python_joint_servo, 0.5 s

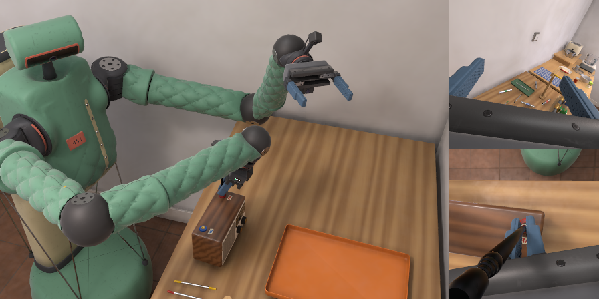R joints 107 23 -100 98 -56 102 -131, 676 6 143, -40 -18 -90, -43 91 0, 9. L joints 79 21 -32 92 -122 59 14, 937 33 536, 72 -69 -7, -68 -73 7, 110. Torso joints 485. Base. Camera 1190 -928 1171, -37 68 -63, 88 47 0
right.servo_j([1.863, 0.402, -1.748, 1.705, -0.985, 1.777, -2.295])
right.gripper.move(0.009)
left.servo_j([1.371, 0.358, -0.551, 1.607, -2.134, 1.022, 0.240])
left.gripper.move(0.110)
torso.move(0.485)
base.move(0.000, 0.000, 0.000)

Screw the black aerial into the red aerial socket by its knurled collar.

right.servo_j([1.890, 0.502, -1.781, 1.753, -0.868, 1.516, -1.694])
right.gripper.move(0.000)
left.servo_j([1.373, 0.358, -0.551, 1.607, -2.134, 1.022, 0.240])
torso.move(0.484)
